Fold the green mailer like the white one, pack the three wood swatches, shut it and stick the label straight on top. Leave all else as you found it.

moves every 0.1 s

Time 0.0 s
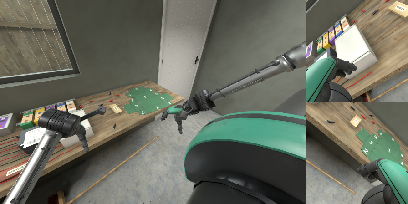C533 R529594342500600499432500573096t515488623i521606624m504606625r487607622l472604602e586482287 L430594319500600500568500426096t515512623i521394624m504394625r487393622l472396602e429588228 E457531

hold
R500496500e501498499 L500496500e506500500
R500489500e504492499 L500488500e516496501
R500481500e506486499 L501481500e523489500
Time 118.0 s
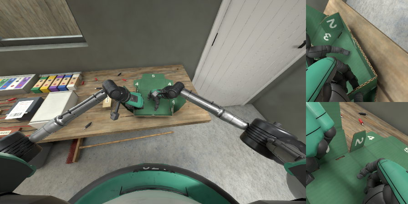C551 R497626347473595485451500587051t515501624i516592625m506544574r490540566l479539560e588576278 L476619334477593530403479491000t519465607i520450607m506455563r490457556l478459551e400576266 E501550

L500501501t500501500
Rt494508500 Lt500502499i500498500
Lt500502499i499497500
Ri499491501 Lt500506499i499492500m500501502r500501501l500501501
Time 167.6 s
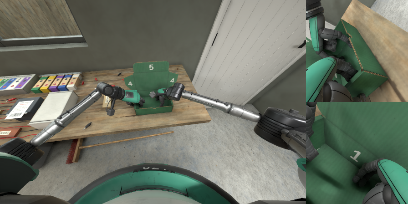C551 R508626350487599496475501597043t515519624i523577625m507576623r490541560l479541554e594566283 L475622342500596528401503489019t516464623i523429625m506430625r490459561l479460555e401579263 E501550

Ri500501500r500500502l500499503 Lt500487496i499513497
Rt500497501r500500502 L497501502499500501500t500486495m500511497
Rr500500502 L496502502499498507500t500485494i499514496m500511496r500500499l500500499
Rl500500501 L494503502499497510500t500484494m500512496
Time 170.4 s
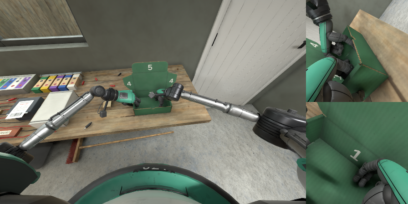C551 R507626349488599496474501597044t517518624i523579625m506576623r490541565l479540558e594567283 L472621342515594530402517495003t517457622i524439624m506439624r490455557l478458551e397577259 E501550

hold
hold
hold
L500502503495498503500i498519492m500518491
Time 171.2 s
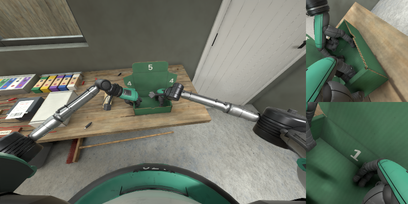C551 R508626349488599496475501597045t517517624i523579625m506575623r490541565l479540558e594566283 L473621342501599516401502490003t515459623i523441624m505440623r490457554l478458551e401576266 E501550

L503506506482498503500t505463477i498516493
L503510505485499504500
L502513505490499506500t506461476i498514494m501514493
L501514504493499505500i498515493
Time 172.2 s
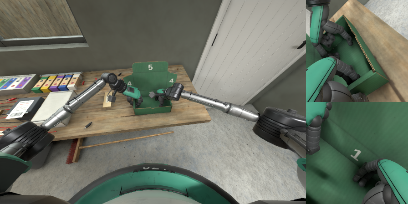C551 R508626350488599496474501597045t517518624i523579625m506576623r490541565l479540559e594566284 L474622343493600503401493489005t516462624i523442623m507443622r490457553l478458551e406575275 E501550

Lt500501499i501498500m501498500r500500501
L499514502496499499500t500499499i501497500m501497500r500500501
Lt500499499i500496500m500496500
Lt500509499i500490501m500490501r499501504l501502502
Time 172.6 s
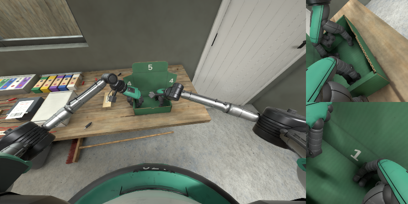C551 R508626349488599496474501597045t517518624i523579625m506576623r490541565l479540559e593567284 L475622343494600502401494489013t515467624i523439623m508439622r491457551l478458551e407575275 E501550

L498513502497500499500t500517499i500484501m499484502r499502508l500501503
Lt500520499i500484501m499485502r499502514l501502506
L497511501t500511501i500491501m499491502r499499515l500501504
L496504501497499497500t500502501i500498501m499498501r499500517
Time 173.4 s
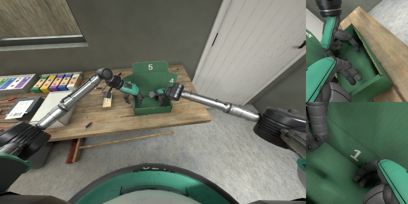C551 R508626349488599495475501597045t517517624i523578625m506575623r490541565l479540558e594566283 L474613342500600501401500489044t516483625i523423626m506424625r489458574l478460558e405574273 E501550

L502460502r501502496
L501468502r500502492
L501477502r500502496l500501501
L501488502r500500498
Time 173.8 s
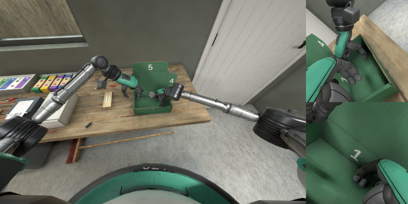C551 R508626349488599495475501597045t517517624i523578625m506575623r490541565l479540558e594566283 L474600342500600501401500489044t516483625i523423626m506424625r490460567l479461559e404570276 E501550

Lr500500499
hold
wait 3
L502502503
hold
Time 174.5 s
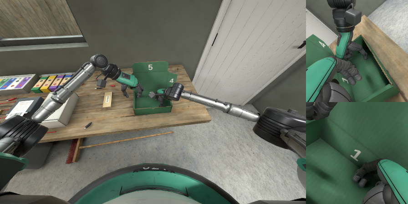C551 R508626349488599495475501597045t517517624i523579625m506575623r490541565l479540558e594566283 L474600343500600500401500489044t516483625i523423626m506424625r490460567l478461560e404570277 E501550

L502501502
hold
L501501502
hold
R506510499 L494502502t499505500i500495500m500494500
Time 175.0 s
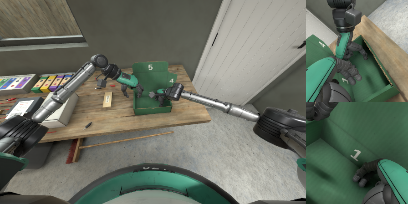C551 R508626349488599495475501597045t517517624i523579625m506575623r490541565l479540558e594566283 L474600342500600501401500489044t516483625i523423626m506424625r490460567l478461560e404570277 E501550

R506498499 L482502501t499511500i500489500m500489500
R505480499 L467501499499499500500t500511500i500489500m500489500
R502459500 L455500496
R504447499501498500500t500498500m500501501r500499501l500500501 L448500493500499500500
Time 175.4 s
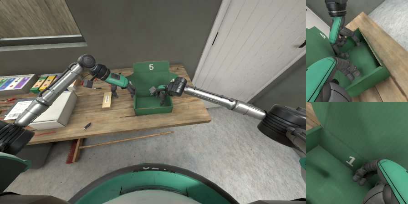C552 R509615348488599495475502597048t515516625i523579625m506579625r490541565l479540559e595564282 L460600341500600500401500488066t515494625i523412626m506412625r490460567l478461560e397568270 E501550

R510447497502495499500e516476501 L445501492
R519456496504491498500e523475495 L446501497500499500500
R528469497506487497500 L447501505
R535483496507484496500 L453501517
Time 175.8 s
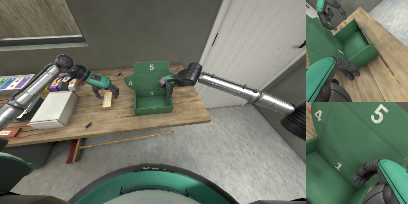C552 R518600347492600500462497592050t515514625i523579625m506580625r491540566l479540559e604555281 L438601341500600500401500487067t515494625i523412626m506412625r490460567l478461560e389564263 E501550

R537490496508483496500 L461499531500499501500
R536494495508483496500 L471504539
R536495495508484496500 L478515540500499500500
R536494495508484496500 L486525531
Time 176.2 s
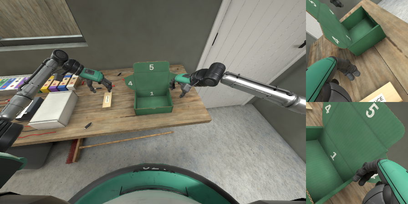C552 R533597346496599511441489580050t515514625i523579625m506580625r491540566l479540559e616549270 L426604356501600500401501485067t515494625i523412626m506412625r490460567l478461560e394563272 E501550

R536494495509484496500 L494527516
R536494495509483496500 L500522504
R536494495508483496500
R533495496507485496500 L500503500
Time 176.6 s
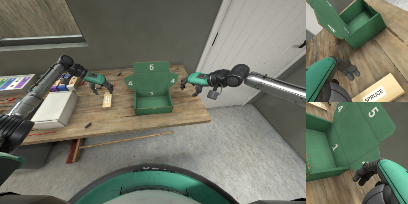C552 R548594345498598522424484563050t515514625i523579625m506580625r491540566l479540559e623542258 L426611358500600500401500486067t515494625i523412626m506412625r490460567l478461560e398564276 E501550

R526496497506489497500 L500500500500500501500
R516498498504493498500
R507500499
hold
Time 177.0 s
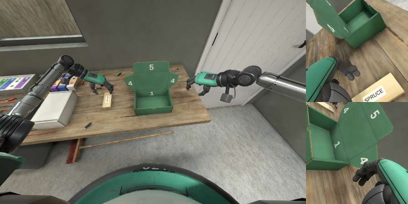C552 R553594344498596526418483555050t515514625i523579625m506580625r491540566l479540559e626539253 L426611358500600500401500485067t515494625i523412626m506412625r490460567l478461560e398564276 E501550

hold
R500500500
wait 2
L500500499
L499499498
hold
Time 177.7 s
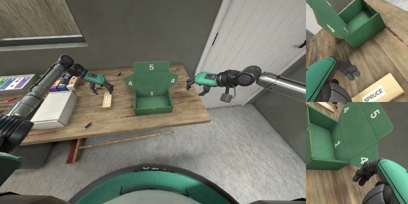C552 R553594344498596526418483555050t515514625i523579625m506580625r491540566l479540559e626539253 L425611358500600500401500485067t515494625i523412626m506412625r490460567l478461560e398564275 E501550

hold
hold
L501512499500499500500
L502525499500498500500
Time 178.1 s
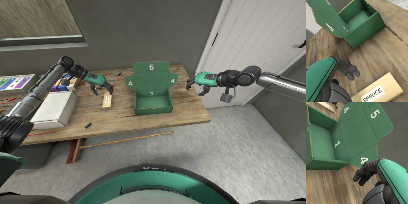C552 R553594344498596526418483555050t515514625i523579625m506580625r491540566l479540559e626539253 L426614357500600500401500485067t515494625i523412626m506412625r490460567l478461560e398565275 E501550

L501534499500498500500
L500532500
L500526500500499500500
L500517500
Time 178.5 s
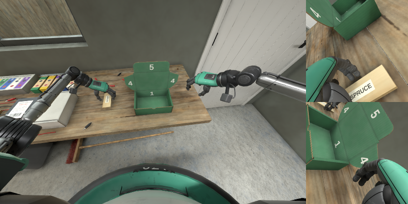C552 R553594344498596526418483555050t515514625i523579625m506580625r491540566l479540559e626539253 L426626357500600500402500483067t515494625i523412626m506412625r490460567l478461560e401568275 E501550

L501508500
hold
L500503499
hold
Lm500498501
Lt500496500i500504500m500505501
hold
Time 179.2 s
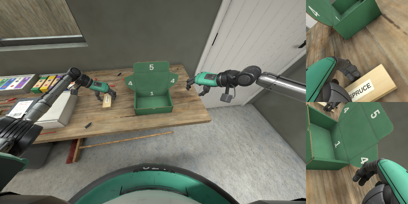C551 R553594344498596526418483555050t515514625i523579625m506580625r491540566l479540559e626539253 L426627358500600500402500483066t515494625i523413626m506413625r490460567l478461560e401569275 E501550

Li500504500m500505500
Lt500496500i500504500m500505500
Li500504500m500505500
Lt500496500m500505500
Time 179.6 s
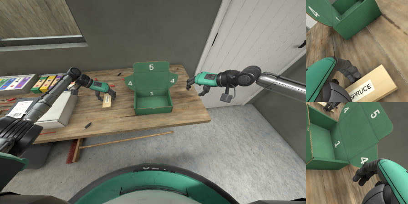C551 R553594344498596526418483555050t515514625i523579625m506580625r491540566l479540559e626539253 L426626358500600500402500483059t515491625i523417626m506417625r490460567l478461560e401569275 E501550

Lt500496500i500505500m500505500
Lt500496500m500505500
Lt500495500m500505500
Li500505500m500505500
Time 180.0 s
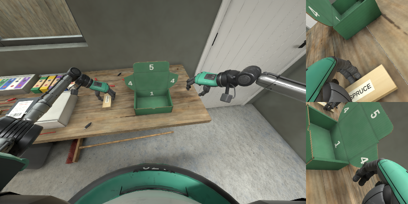C551 R553594344498596526418483555050t515514625i523579625m506580625r491540566l479540559e626539253 L426626358500600500402500483053t515489625i523418626m506422625r490460567l478461560e401569275 E501550

Lt500496500m500505500
Lt500495500m500505500
Lt499500500i500505500m500499500
Li500505500m500499500
Li500505500
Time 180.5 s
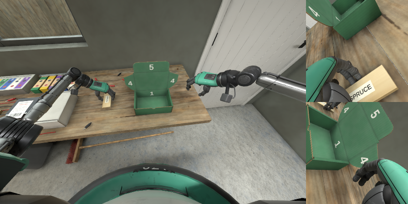C551 R553594344498596526418483555050t515514625i523579625m506580625r491540566l479540559e626539253 L426626358500600500402500483050t515488625i524421626m506424625r490460567l478461560e401569275 E501550

hold
Li500505500
Li500506500
hold
hold
Li500507499
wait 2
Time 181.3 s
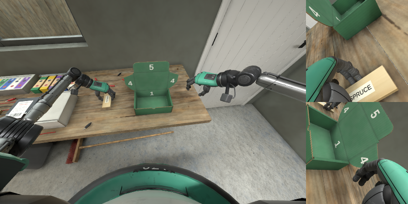C551 R553594344498596526418483555050t515514625i523579625m506580625r491540566l479540559e626539253 L426626358501600500402501483048t515488625i524425626m506424625r490460567l478461560e401569275 E501550

Lt501495500i499502500m500502500
Lt501486498i499506499m500507498r500500497l501499498
Lt502477496i499510498m500511497
Lt502476496i499512498r500500497l501499497
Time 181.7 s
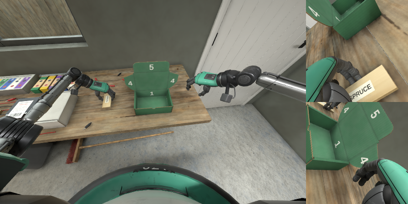C551 R553594344498596526418483555050t515514625i523579625m506580625r491540566l479540559e626539253 L426626358500600500402500483045t515485624i524425625m507425625r490460564l479460558e401569275 E501550

Lt501476496i499515497m499512497r500500497
Lr500500497l500500498
Lr500500497l500500498
Lr500500497l500500498
hold
L498496499r500499497l500499498e495496499
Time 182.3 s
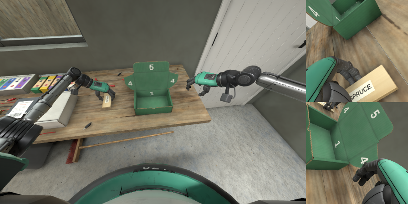C551 R553594344498596526418483555050t515514625i523579625m506580625r491540566l479540559e626539253 L426626358500600500402500483044t515485624i524426625m506425625r490460560l479460554e401569275 E501550

L498482499
L499464500
L501449499t502476495i498513497m500511497r500499498l500499498
L504447492500496500500
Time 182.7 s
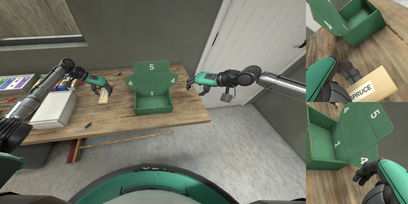C552 R553594344498596526418483555050t515514625i523579625m506580625r491540566l479540559e626539253 L426611357500600500402500482044t515486624i524426625m506426625r490459557l478459552e397565274 E501550

L509453480500489500500
L513469470500484500500r499498499
L516485466500481500500
L520496468500480499500
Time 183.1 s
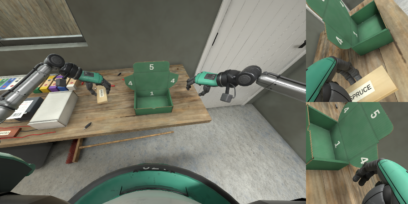C552 R553594344498596526418483555050t515514625i523579625m506580625r491540566l479540559e626539253 L430601347499600500407499464044t515486624i524426625m506426625r490457556l478458551e387562261 E501550

L524500474500480499500
L529501483499480499500
L534501492499480500500
L538502498499480500500
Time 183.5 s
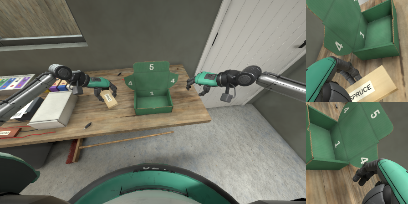C552 R553594344498596526418483555050t515514625i523579625m506580625r491540566l479540559e626539253 L443601339499600500423499436044t515485624i524426625m506426625r490457556l478458551e383560253 E501550

L540502503500479500500
L541502505500479499500
L541502506501479499500
L542501506501480500500
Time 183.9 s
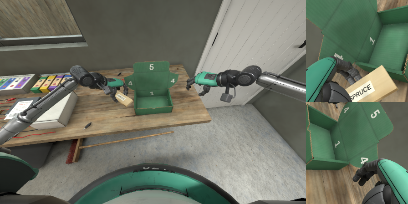C552 R553594344498596526418483555050t515514625i523579625m506580625r491540566l479540559e626539253 L458602341500600499441499419044t515485624i524426625m506426625r490457556l478458551e389567258 E501550

L542501506500480500500
L541501507500479500500
L541502507500479500500
L541502506500479500500
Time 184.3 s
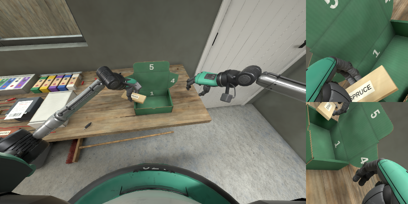C552 R553594344498596526418483555050t515514625i523579625m506580625r491540566l479540559e626539253 L477603344500600499470499405044t515485624i524426625m506426625r490457556l478458551e403577268 E501550

L541502506501480500500
L541502506501480501500
L541502506500480501500
L537501505500481500500e544503518
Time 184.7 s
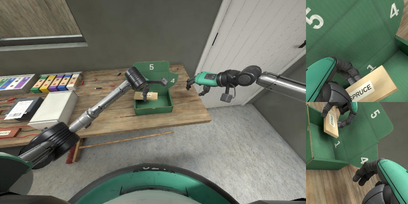C552 R553594344498596526418483555050t515514625i523579625m506580625r491540566l479540559e626539253 L493603346500600499498499400044t515485624i524426625m506426625r490457556l478458551e422582276 E501550

L530501504501485500500
L519500502501491500500
hold
hold
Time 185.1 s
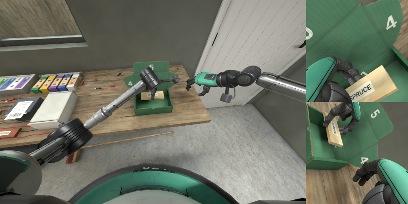C552 R553594344498596526418483555050t515514625i523579625m506580625r491540566l479540559e626539253 L500604347500600500510500400044t515485624i524426625m506426625r490457556l478458551e432583280 E501550

hold
hold
L501511500
L503522500
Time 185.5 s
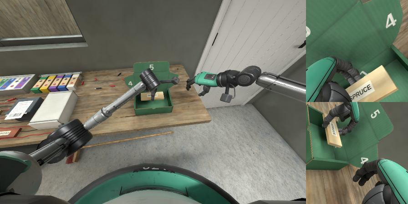C552 R553594344498596526418483555050t515514625i523579625m506580625r491540566l479540559e626539253 L500606347500600500509500400044t515485624i524426625m506426625r490457556l478458551e432583280 E501550

L504535500
L504539501
L503539500
L502532500
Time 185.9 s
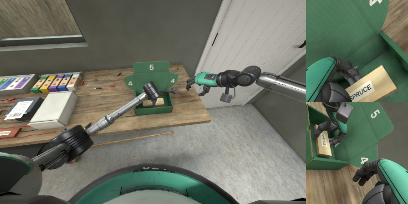C552 R553594344498596526418483555050t515514625i523579625m506580625r491540566l479540559e626539253 L502621348500600499509499400044t515485624i524426625m506426625r490457556l478458551e433586276 E501550

L501522500
L501512500
L501505500e499499502
L500504499
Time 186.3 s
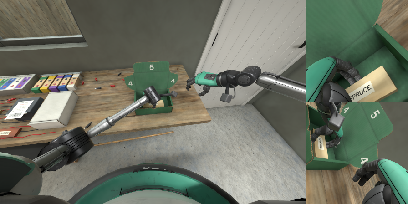C551 R553594344498596526418483555050t515514625i523579625m506580625r491540566l479540559e626539253 L502625348501600500510500400044t514486624i523427625m506426625r490457556l478458551e433587275 E501550

hold
hold
Lt501487499i500506500m500505499
Lt500499500i500499500m500500501
Lt500501500m500499500
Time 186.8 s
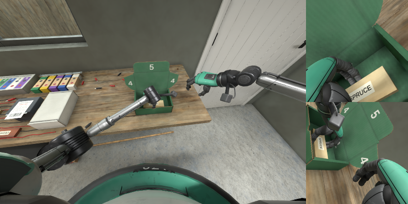C551 R553594344498596526418483555050t515514625i523579625m506580625r491540566l479540559e626539253 L502625348501600500509500400046t514487624i523426625m506426625r490457556l478458551e433587275 E501550

L500504499499500501500t500501500i500498500m500498500
Lt500502500i500498500m500497500
Lt500503500i500497500m500497500
Lt501505500i500490500m500491500r500501504l501502502
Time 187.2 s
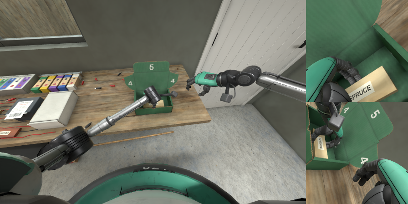C551 R553594344498596526418483555050t515514625i523579625m506580625r491540566l479540559e626539253 L502625348500600500509500400049t513488624i523425625m506423625r490457556l478458551e433587275 E501550

Li500489500m500490500l500501503
L499504500t502505500i500488500m500491500r500502507l501502506
Lt502504500i501491500m500493500l500500504
Li501494500m500496501r500499503l500500502
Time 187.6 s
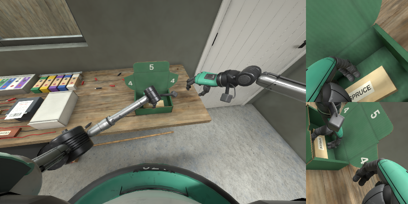C551 R553594344498596526418483555050t515514625i523579625m506580625r491540566l479540559e626539253 L502625348500600500509500400062t514491624i524414625m506414624r490459563l478460557e433587275 E501550

Lt502503500r500500502l500500502
L499498499t502500500i500500501m500499501r500501503l501501503
L499488499t501495500i500503500m500501500
L499474500t500487500i499508501m500505500r500500499l501500500
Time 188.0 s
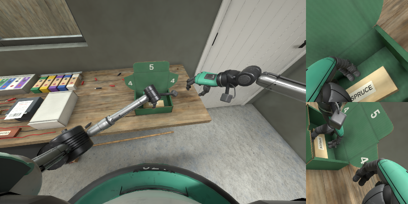C552 R553594344498596526418483555050t515514625i523579625m506580625r491540566l479540559e626539253 L502622348500600500509500400060t516489624i524414625m506414625r490460566l479461559e433587275 E501550

L500461501t500479498i499511500m500510499r500500497l501500497
L501457496t499503500i500502500m500501500r500500501l500500501
L502457489r500500502l500500502
L502464485m500496501l500500502
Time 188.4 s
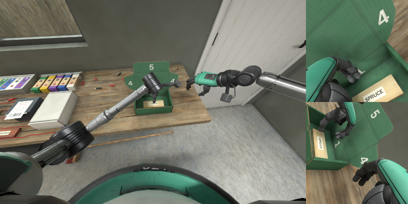C552 R553594344498596526418483555050t515514625i523579625m506580625r491540566l479540559e626539253 L502606345500600500509500400054t515487624i524418625m506417625r490460566l479461560e434584279 E501550

L502472485t500505500i500498500
L501483489
hold
hold
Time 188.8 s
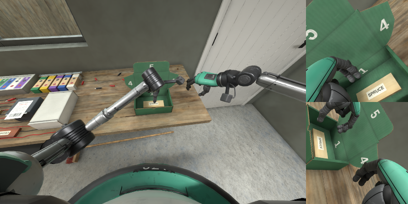C552 R553594344498596526418483555050t515514625i523579625m506580625r491540566l479540559e626539253 L503600341500600500510500400058t515490624i524417625m506416626r490460566l479461560e434584279 E501550

hold
hold
R500500498498503500500t500497500i500503501m500503500 L489497495500504500500t500502500i500498500m500498500e484498497
R501500495496506500500t500492500i500509501m500508500 L476494489500509500500t500505500i500495500m500495500
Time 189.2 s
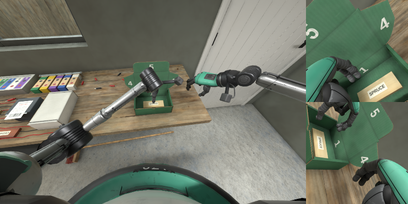C552 R553594344498597524420484558053t515513625i523581625m506581625r491540566l479540559e625539253 L500599340500600500506500400060t515490624i524416625m506415626r490460566l479461560e432584279 E501550

R501499493494510501500t500492500m500508500 L463492483500515500500
R501499492493513501500t500494500m500506500 L456492480500518500500
R501499491492514500500 L453491481500520500500
R502499492492514500500 L453492483499520500500
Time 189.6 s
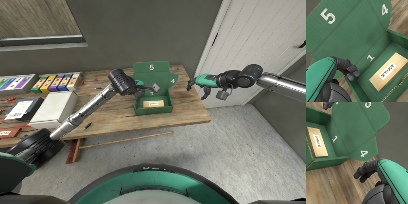C551 R555594340501599515431490572067t515506625i523588626m506588625r491540566l479540559e626538252 L483596333500600500481500402067t515494624i524412625m506412625r490460566l479461560e413582270 E501550

R502499492492514501500 L454494487499520500500
R502500492492515501500 L455496490499520500500
R502500491492514500500 L455497493499520500500
R502500491492514500500 L455498495499519500500
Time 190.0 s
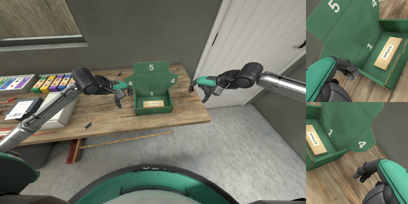C552 R556594336503600503447498585067t515505625i523588626m506588625r491540566l479540559e626538252 L464595329499600500454499411067t515494624i524412625m506412625r490460566l479461560e392572257 E501550

R503500492492514501500 L456498496500519499500
R502500492492514501500 L457499496500520499500
R502500494493511500500 L457499496500520500500
R502499495495508500500 L456498496499520500500
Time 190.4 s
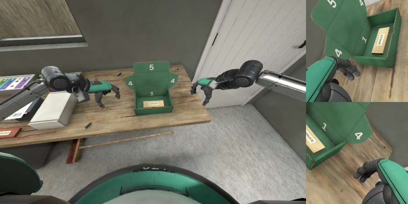C551 R556594333502600493463507593067t515505625i523588626m506588625r491540566l479540559e626538253 L447594327500600500432500427067t515494624i524412625m506412625r490460566l479461560e379556246 E501550

L456498496499520500500
R500500499499502500500 L458498496500519500500e488459488
R500500500e500496502 L466498497500516500500
Re500497501 L475498498500512500500e497489495
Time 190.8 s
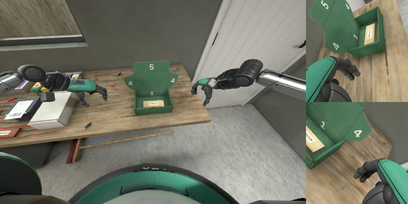C552 R557594333501600491466509594067t515505625i523588626m506588625r491540566l479540559e626538253 L431593326500600500416500445067t515494624i524412625m506412625r490460566l479461560e374540240 E501550

L487499498500507500500
hold
hold
hold
B500501500
